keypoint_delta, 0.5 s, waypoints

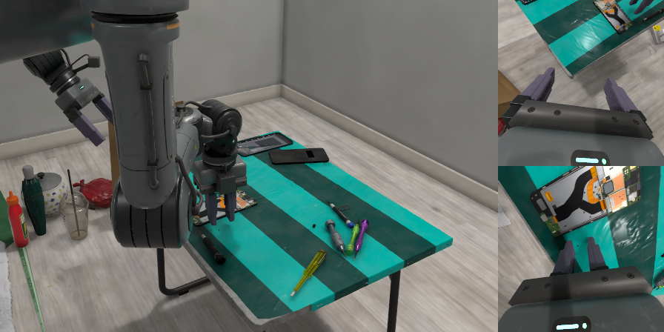R -55 607 930, 0 100 3, 93 -2 38, 27. L -325 520 1155, 63 77 -13, -21 0 -98, 94. Base. Camera 637, 0 47 88, 100 0 0

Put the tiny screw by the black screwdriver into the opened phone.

R498500501499499527504500476 L500500500 B500500500
